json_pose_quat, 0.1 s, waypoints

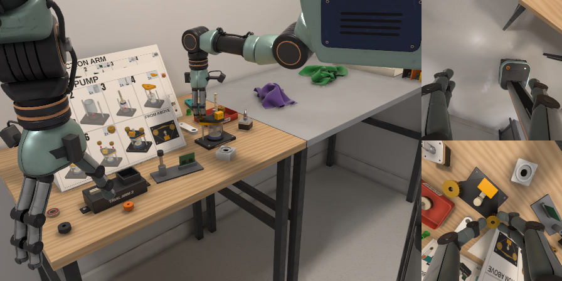R 571 -370 116, 0 0 -100, -33 94 0, 18, tips 0 -18 145, 12 17 146, -12 17 147. L 376 356 265, 0 0 -100, 0 -100 0, 126, tips 0 75 145, 12 -74 147, -12 -74 147. Base. Camera 4 639 586, 42 -79 -45, -89 -45 -5
{"right": {"position": [0.571, -0.370, 0.116], "rotation": [0.001, 0.166, -0.986, 0.002], "gripper": 0.018, "thumb": [0.000, -0.018, 0.145], "index": [0.012, 0.017, 0.146], "middle": [-0.012, 0.017, 0.147]}, "left": {"position": [0.376, 0.356, 0.265], "rotation": [0.001, 1.000, 0.000, -0.001], "gripper": 0.126, "thumb": [0.000, 0.075, 0.145], "index": [0.012, -0.074, 0.147], "middle": [-0.012, -0.074, 0.147]}, "base": [0.000, 0.000, 0.000]}

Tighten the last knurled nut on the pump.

{"right": {"position": [0.570, -0.370, 0.116], "rotation": [0.000, 0.023, -1.000, 0.001], "gripper": 0.003, "thumb": [0.000, -0.013, 0.142], "index": [0.012, 0.013, 0.145], "middle": [-0.012, 0.011, 0.145]}, "left": {"rotation": [0.000, 1.000, 0.000, 0.000]}}
